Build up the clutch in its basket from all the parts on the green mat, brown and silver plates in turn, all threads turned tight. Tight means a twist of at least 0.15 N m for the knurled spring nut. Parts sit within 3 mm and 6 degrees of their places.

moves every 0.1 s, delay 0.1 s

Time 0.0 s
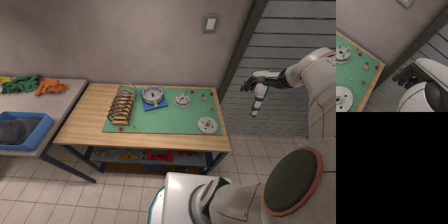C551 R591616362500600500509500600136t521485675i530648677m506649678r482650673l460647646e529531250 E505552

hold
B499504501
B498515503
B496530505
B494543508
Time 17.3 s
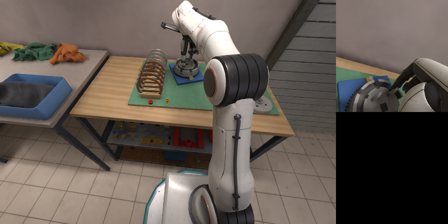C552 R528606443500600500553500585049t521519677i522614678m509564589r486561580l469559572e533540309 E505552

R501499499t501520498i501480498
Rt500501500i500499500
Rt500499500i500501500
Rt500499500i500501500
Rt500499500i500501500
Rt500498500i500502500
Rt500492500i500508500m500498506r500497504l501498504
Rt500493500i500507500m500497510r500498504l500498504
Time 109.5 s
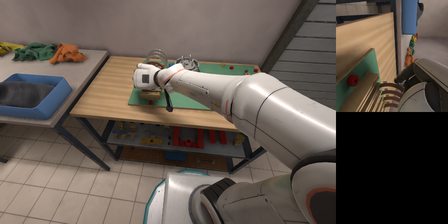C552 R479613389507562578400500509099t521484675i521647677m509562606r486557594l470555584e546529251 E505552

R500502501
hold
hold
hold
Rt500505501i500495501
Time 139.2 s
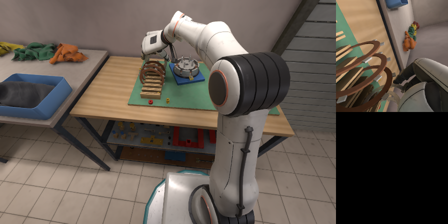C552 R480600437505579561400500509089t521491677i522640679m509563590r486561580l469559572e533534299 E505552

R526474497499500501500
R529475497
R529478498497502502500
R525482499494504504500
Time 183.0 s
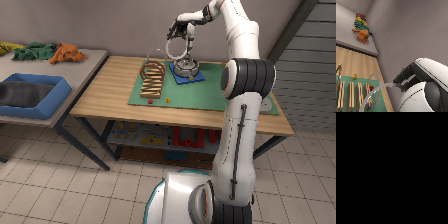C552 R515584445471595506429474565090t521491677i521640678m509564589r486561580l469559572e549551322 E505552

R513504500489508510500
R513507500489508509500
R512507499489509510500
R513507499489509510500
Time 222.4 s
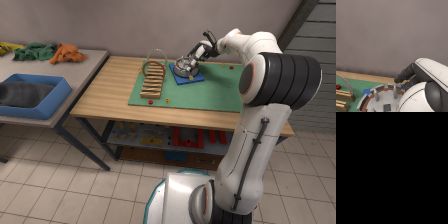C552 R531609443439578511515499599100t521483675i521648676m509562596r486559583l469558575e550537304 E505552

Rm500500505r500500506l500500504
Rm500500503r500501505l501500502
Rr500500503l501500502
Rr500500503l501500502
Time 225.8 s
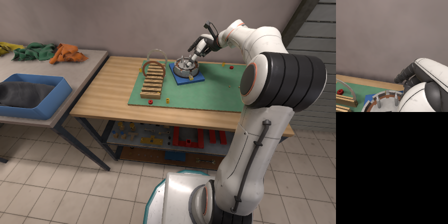C552 R530599443440579511514497599099t521484675i521648676m509562605r486557594l470555584e549536302 E505552

R483473502508488489500
R478481502512485486500
R474489502514482484500
R472494503514481482500
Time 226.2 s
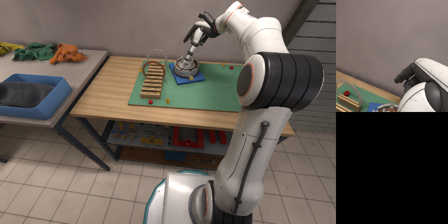C552 R522588444455588513491481598099t521484675i521648676m509562605r486557594l470555584e545536301 E505552

R472497502515481481500
R471498502515480482500
R472499501515481482500
R472500501515481482500
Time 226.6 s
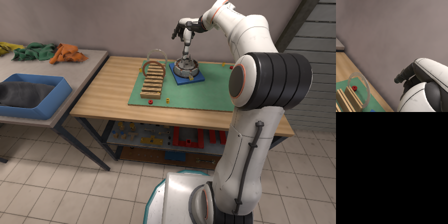C552 R511587446477594523456469584099t521484675i521648676m509562605r486557594l470555584e542536302 E505552

R471500501515480481500
R472500501515480481500
R472500501515480482500
R473500501515480482500
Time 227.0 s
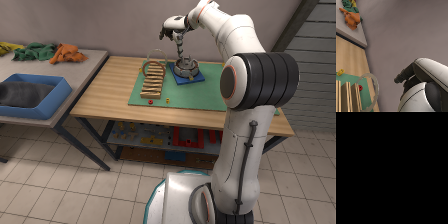C552 R499587448495591541424470558099t521484675i521648676m509562605r486557594l470555584e537536303 E505552

R474501501515480481500
R475502500515481482500
R476504500514482483500
R480509500511484486500
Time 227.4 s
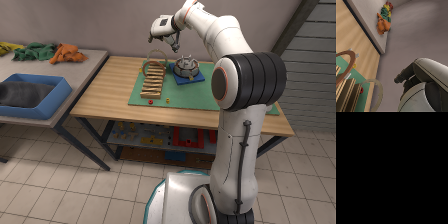C552 R489588450505581559406484530099t521484675i521648676m509562605r486557594l470555584e535537303 E505552

R484514500509487489500
R491517500506492493500
R495517500503496496500
R499512500
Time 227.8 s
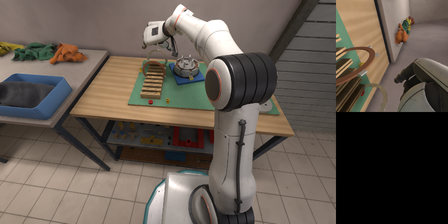C552 R481594451506570571400499509099t521484675i521648676m509562605r486557594l470555584e532538305 E505552

R501507499
hold
R501500499
hold
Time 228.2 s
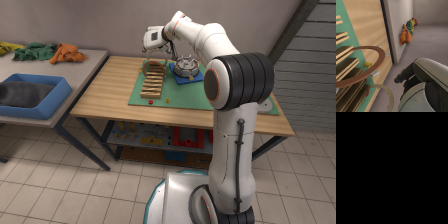C552 R481597451506570571400500509099t521484675i521648676m509562605r486557594l470555584e532538305 E505552

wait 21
R501501499
R500504499
R500508500
R500511501
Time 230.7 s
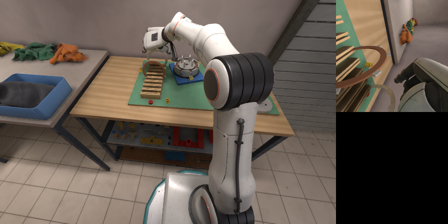C552 R484602447506570571400500509099t521484675i521648676m509562605r486557594l470555584e535541302 E505552

R500514502
R500516504501499500500
R500516505
R501514506
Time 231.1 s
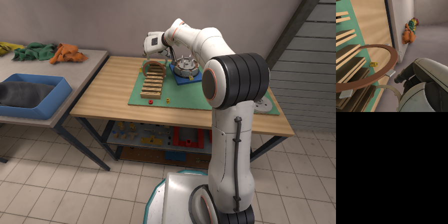C552 R484608449506570571400500508099t521484675i521648676m509562605r486557594l470555584e535543303 E505552

R502509506
R502506505
R501503502
R500501501
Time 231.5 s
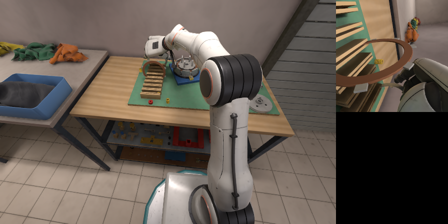C552 R481610455506570571400500508099t521484675i521648676m509562605r486557594l470555584e531542311 E505552

hold
hold
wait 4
Rt500503501i500499500
Rt500511502i500495502
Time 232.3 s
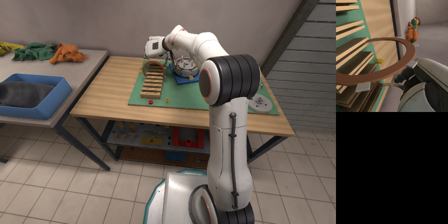C552 R480611456506570572400500508099t521484675i521648676m509562605r486557594l470555584e531542311 E505552

Ri500494501
Rt500503501i500499500
Rt500506502i500492502m500500499r500500498l500500499
Rt500513503i500486504m500500495r500500496l500500496
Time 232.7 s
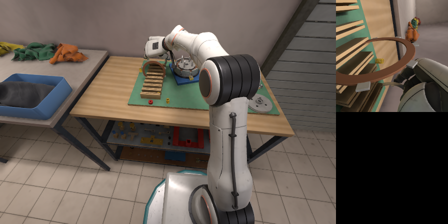C552 R480611456506570572400500508091t521490676i521644677m509562605r486557594l470555584e531542311 E505552

Rt500518503i500483504r500500496l501501496
Ri501483504m500500495r500500496l501501496
Ri501482504m500500496r500500496l501501496
Rm500500496r500500496
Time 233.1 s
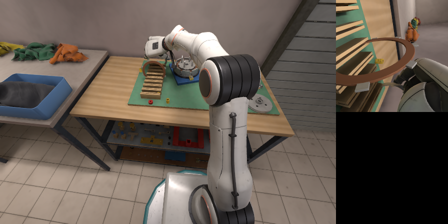C552 R480611456506570572400500508089t521492677i521643678m509562600r486557589l470556580e531542311 E505552

Rt501517503i500483504m500500496r500501496l500501497
Rm500500496r499501496l500501497
Rm500500496r499501496l500501497
Rt502518503m500501496r499501496l500501497
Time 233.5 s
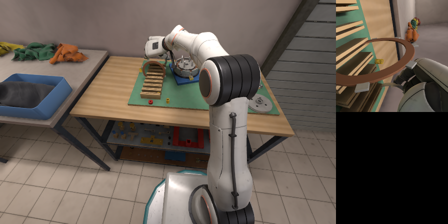C552 R484614452505570572400500508090t521491677i521642678m509562593r486558583l470558575e534545307 E505552

R502499499
R502497499m500502498r500502498l500501499
R501494499
R501490499
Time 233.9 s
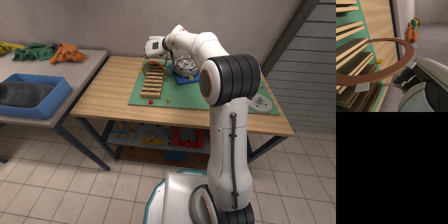C552 R484614452505570572400500508091t522491677i521641678m509564590r486559580l469559573e535545307 E505552

R501487498t500519502r499502499
R501485498
R500487499
R500490499
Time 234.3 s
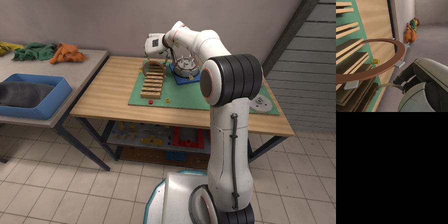C552 R481605455505569572400500507091t522490676i522640679m509564589r485561580l469559572e531541310 E505552

R501494499
R501495499500502501500
hold
hold
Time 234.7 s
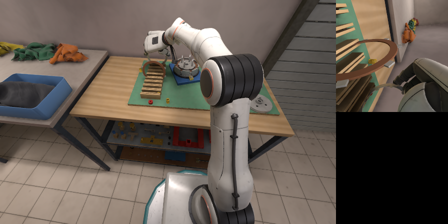C552 R480604455505570571400499508090t521491676i522640679m509564589r485561579l469559572e531541310 E505552

hold
R501496499
R501493499
R502488498
R504485498
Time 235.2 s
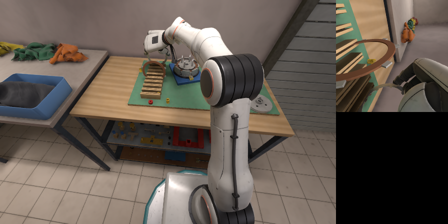C552 R480603455505570571400499508090t521491676i522640679m509564589r485561579l469559572e531541310 E505552

R510481498
R517479498t500513502i500492501
R523476497t499506500i500497499
R528475497500500500500t500504500i500499499
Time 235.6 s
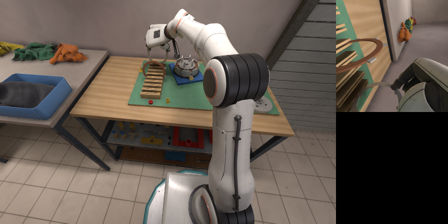C552 R486594455506570572400499509061t522510679i522621682m509564589r485561579l469559572e534539307 E505552

R529478497498501501500i500503499
R527482497496502503500t500501500i500504498
R522486497494504505500t499488498i499525495m500498516r501496514l501496512
R514492498494505504500t499491498i499520495
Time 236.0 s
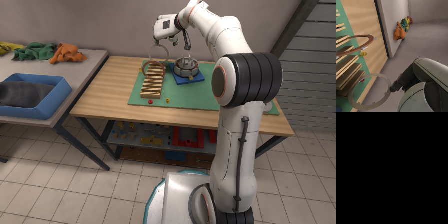C552 R496586454505572570401497510056t522513679i522618683m509564589r485561579l469559572e537538306 E505552

R505497498497503502500t500495498i500511497r500498511
Ri500499499
R500499499t500504500i500496500
Rt500505500i500495500
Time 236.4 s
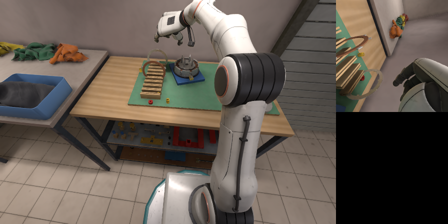C552 R499584453505575566401494514071t521506677i521635678m509562605r486557594l469555584e538538307 E505552

Rt500505500i500495500
Rt500504500i500495500
Rt500504500i500495500
Rt500504500i500495500
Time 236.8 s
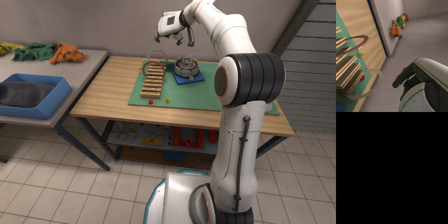C552 R499584453505575566401494514063t521511677i521629678m509562605r486557594l469555584e538539307 E505552

R501498498t500489500i500504500
R501496498t500482500i500511500
R501492499t500479500i500516500
R501489499t500482499i500514499
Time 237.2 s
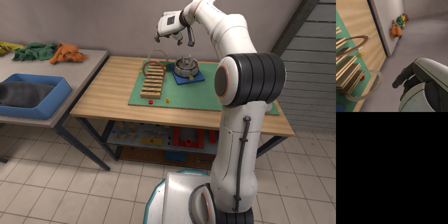C552 R499583453505575566401494514078t521499677i521635678m509562605r486557594l469555584e538538307 E505552

R501487499i500509498
R501486499
R500488499
R500492499
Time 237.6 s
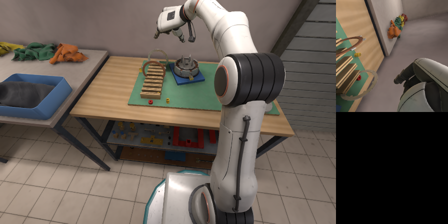C552 R500579453505575566401494514097t521485675i521645677m509562605r486557594l469555584e538539307 E505552

R500495499
hold
hold
hold
R498502499t500499500i500504499
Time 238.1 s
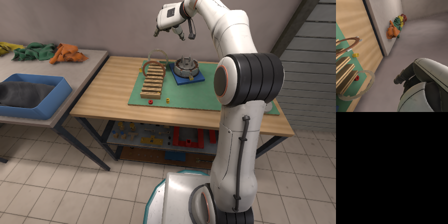C552 R499577453505575566401494514097t521485675i521645677m509562605r486557594l469555584e538539307 E505552

R494505498501499499500
R488511497503499498500
R483515497504499498500
R478518496505498498500
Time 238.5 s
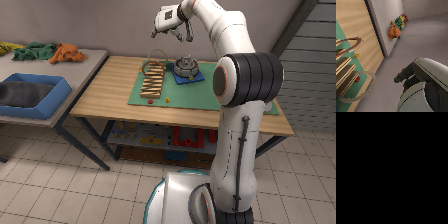C552 R496580453505574567401495513100t521484675i521648676m509562605r486557594l469555584e537538306 E505552

R475521495505497497500
R477523495505498497500
R481523496504498498500
R487520497503498499500
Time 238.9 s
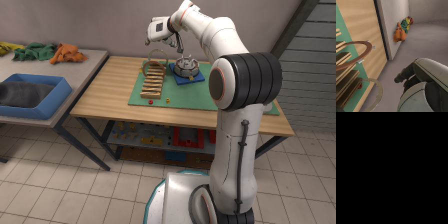C552 R485590452506568573401499510100t521484675i521648676m509562605r486557594l469555584e533537303 E505552

R492517498
R496511498
R499507498
R501502499
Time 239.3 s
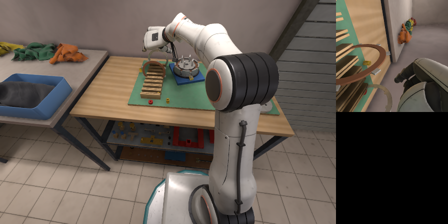C552 R481597451506567574400499509100t521484675i521648676m509562605r486557594l469555584e532537304 E505552

hold
hold
hold
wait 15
R501501499
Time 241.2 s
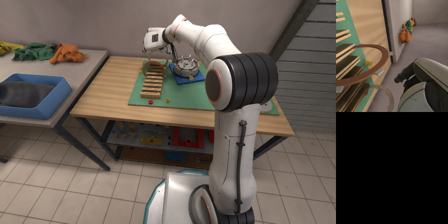C552 R481598451506567574400499509100t521484675i521648676m509562605r486557594l469555584e532537304 E505552

R501503499501500500500
R501507499
R501509500
R502512502
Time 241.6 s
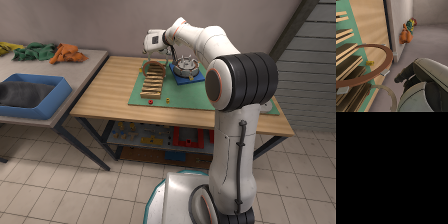C552 R485604447506566574400499509100t521484675i521648676m509562605r486557594l469555584e536540300 E505552

R502514503500500499500
R501515504
R501513505
R502510505
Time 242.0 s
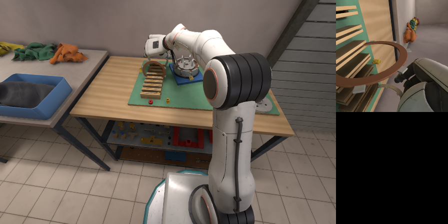C552 R482608454506567574400500509100t521484675i521648676m509562605r486557594l469555584e532539307 E505552

R502509505
R501506505
R501503504
R501502502
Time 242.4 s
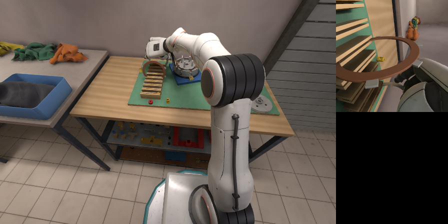C552 R482611456506567574400500509100t521484675i521648676m509562605r486557594l469555584e531541310 E505552

hold
hold
R500498499
hold
hold
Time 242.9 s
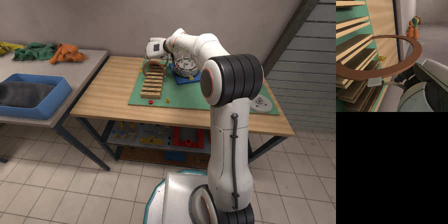C552 R482612457506566574400500508100t521484675i521648676m509562605r486557594l469555584e531541310 E505552

R501499499
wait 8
Rt500505502i500491502
Rt500507502i500489502
Rt500505501i500491501
Rt500506502i500495502r500500499
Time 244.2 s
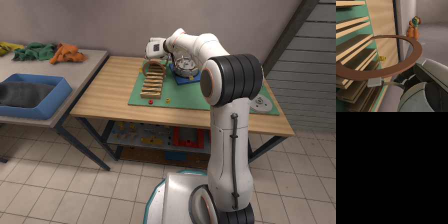C552 R482612456506566574400500508093t521487676i521642677m509562605r486557594l469555584e531541310 E505552

Rt500512503i500490503m500500496r500501496l501501497
Rt500517504i501483504r500500496l501501496
Rm500500495r500500496
Rm500500495r500500496l501501496
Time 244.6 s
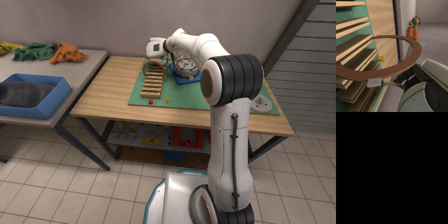C552 R486615452506566574400500509092t521489677i521642678m509562602r486557590l470556581e535545306 E505552

Rr500500496
Ri500483503m500500496r500501496l501501497
Rm500500496r500501496l500501497
hold
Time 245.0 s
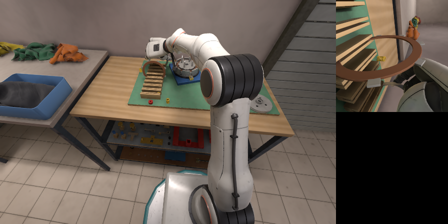C552 R486615453507566574400500509092t521488676i521641678m509562595r486558585l470558576e535544306 E505552

Rm500500496r500501496l500501497
hold
R501497499m500501497r499501497l500501498
R501495499
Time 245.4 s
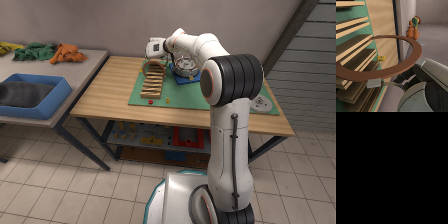C552 R486615452507566574400500509092t521488676i521641678m509563591r486559581l469559573e535544306 E505552

R501492499m500501498r499502499l500501499
R501488498
R500486498
R500487499
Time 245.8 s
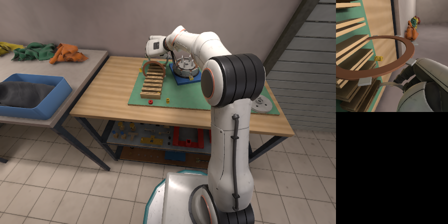C552 R482607456507566575400500509092t522489677i521640678m509564589r485560580l469560572e531540309 E505552

R501491499
R501492499
hold
hold
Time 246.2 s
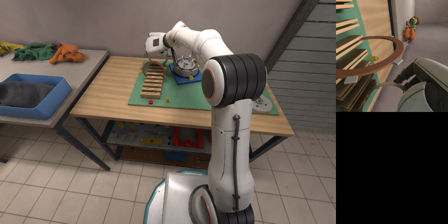C552 R482605456507566574400500509092t522489677i521640678m509564589r485560580l469560572e532540309 E505552

Rt498516503r500501499
hold
R501498499
R501496499
R501493499
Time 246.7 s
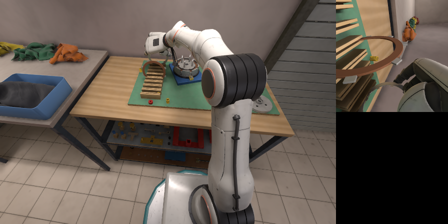C552 R482604456507566574400500509091t521489677i521641678m509564589r486561579l469560572e532540309 E505552

R502488499
R505484498
R511480497
R517476497
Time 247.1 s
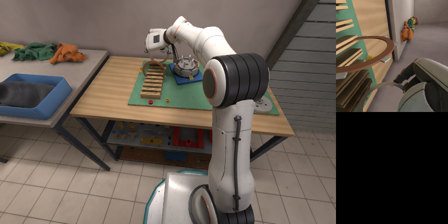C552 R483599456506566575400500508091t520489677i521641678m509564589r486561579l469560572e532540308 E505552

R524475497
R528475497499500501500t501516503
R528477497498501502500
R525481496496503503500
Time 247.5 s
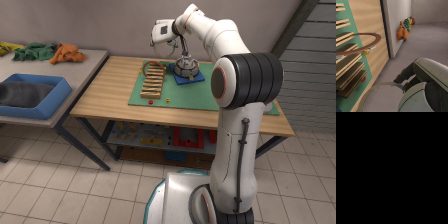C552 R495588455506567574400499509091t521490677i521641678m509564589r486561579l469560572e536537305 E505552

R521487497494506506500
R517490497492507508500
R514495497490508509500
R511496497489509509500
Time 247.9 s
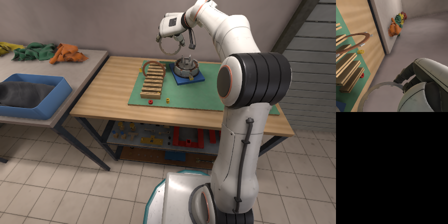C552 R503584453504576565402489519091t521490677i521641678m509564589r486561579l469560572e539538306 E505552

R510498498488509510500
R511497498488509510500
R511497497489510510500
R511497497489510510500
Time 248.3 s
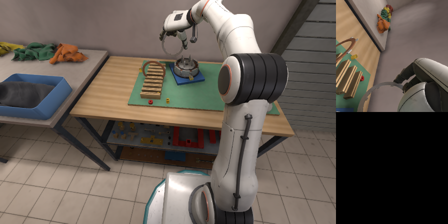C552 R507584452500587549409480536091t521490677i521641678m509564589r486561579l469560572e541540309 E505552

R511497497489509510500
R512498498489509510500
R512498498489509510500
R511498497489509510500
